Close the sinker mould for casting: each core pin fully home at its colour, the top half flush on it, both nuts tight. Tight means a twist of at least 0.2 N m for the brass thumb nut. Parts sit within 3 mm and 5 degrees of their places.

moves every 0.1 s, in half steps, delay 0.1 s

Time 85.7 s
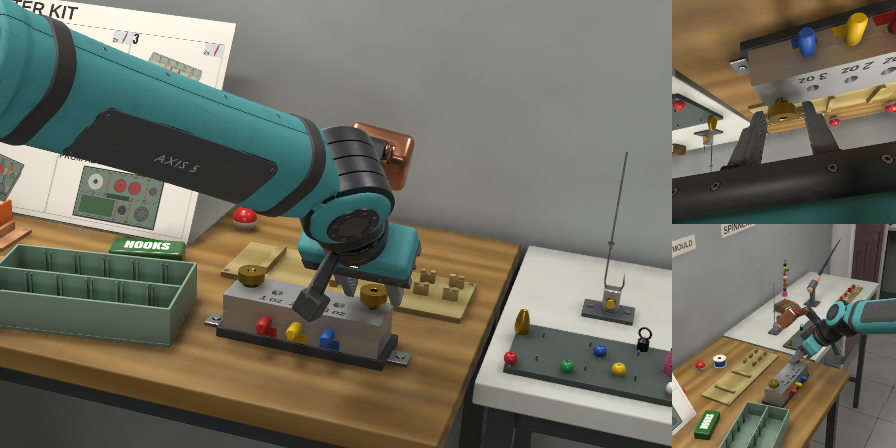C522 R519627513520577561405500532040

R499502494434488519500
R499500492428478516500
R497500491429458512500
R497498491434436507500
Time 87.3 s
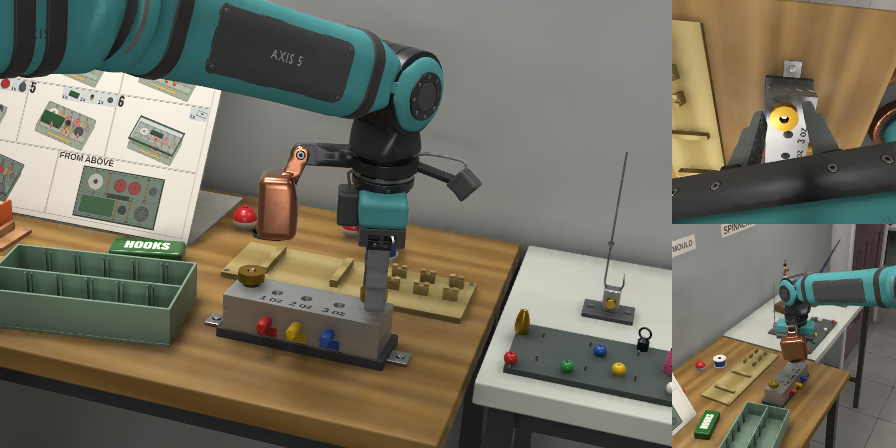C522 R519628512500600500517500401040

R498498500500416500500
R498498500500442500485
R498498500500468500500
hold
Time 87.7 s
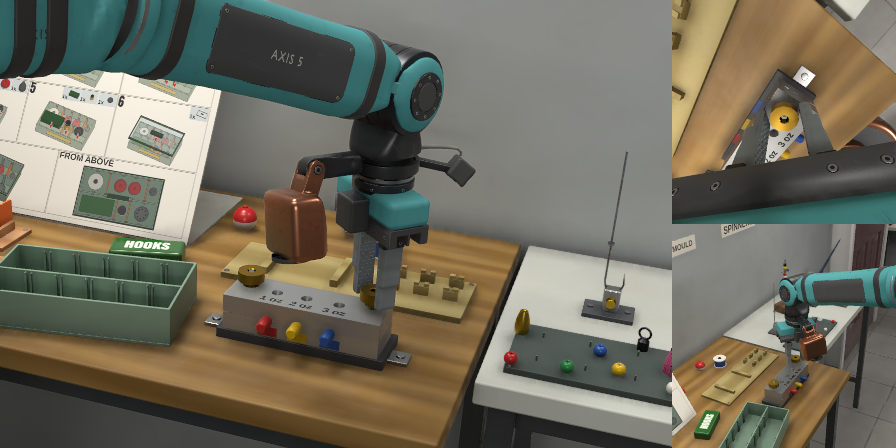C522 R519628512500600500553500415029

hold
R498498500500504500500
R498498500500538500500
R498500500500576500500
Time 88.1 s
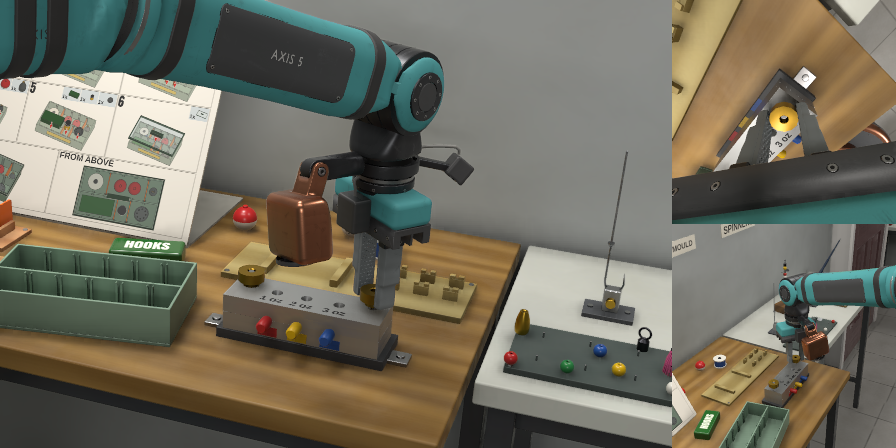C522 R519628512500600500551500414028

R498500500500614500500
R498500500500636500500
R498500500500648500500
R498500498500652500500
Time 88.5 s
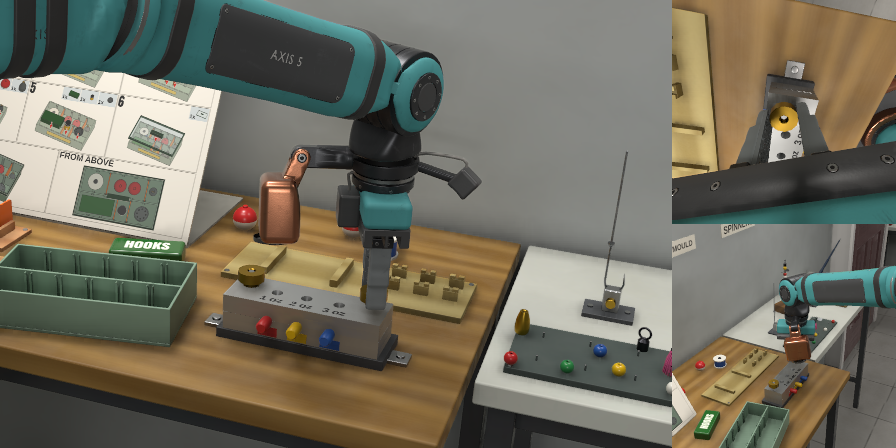C522 R519628512500600500488500401028

R498500498500654500500
R498500498500654500500
R498500498500654500500
R498500498500654500500
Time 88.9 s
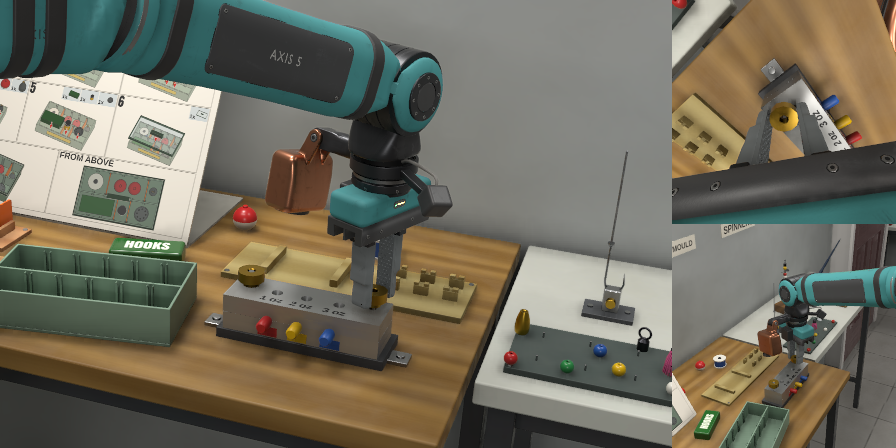C522 R519628512500600500419500441028

R498500500500654500500
R498500498500654500500
R498500498500654500500
R498500498500654500500
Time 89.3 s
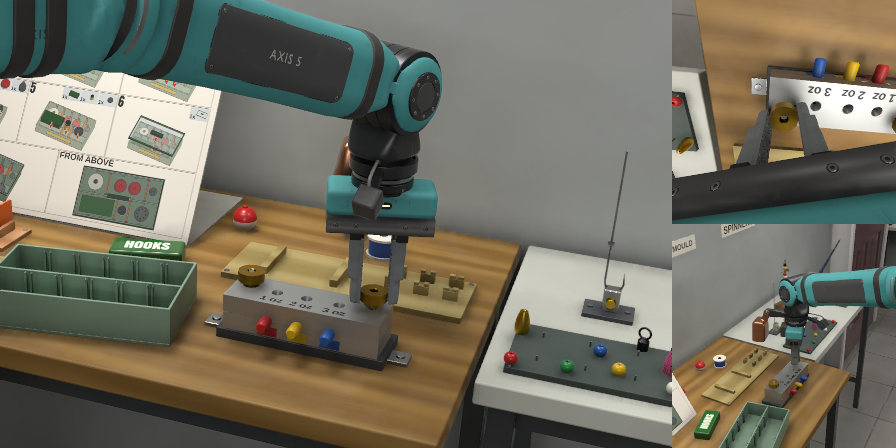C522 R519628512500600500402500519028

R498500498500654500500
R498500498502654500500
R498500498502654500500
R498500500502654500500
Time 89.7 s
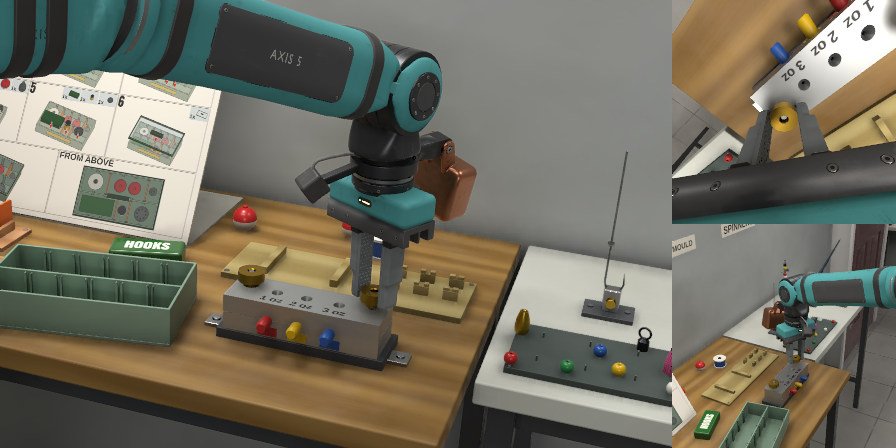C522 R519628512500600500447500585028

R498500500500654500500
R498500500500654500500
R498500500500654500500
R498500500500654500500
